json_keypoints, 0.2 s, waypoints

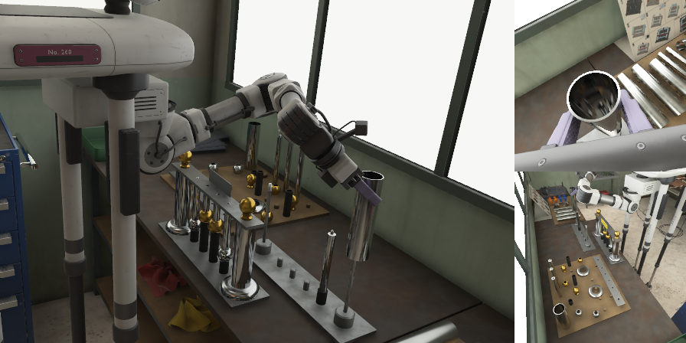R 536 -427 1161, 67 -37 -64, -48 -88 0, 50. Base. Camera -276 -1025 1563, 60 71 -36, 78 -61 9
{"arm": {"points": [455.4, -383.3, 1238.3, 552.9, -396.6, 1161.1, 519.4, -458.3, 1161.3]}, "base": [0.0, 0.0, 0.000]}

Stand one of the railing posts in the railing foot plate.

{"arm": {"points": [454.5, -382.3, 1174.3, 549.5, -399.9, 1097.1, 520.9, -452.7, 1097.2]}}
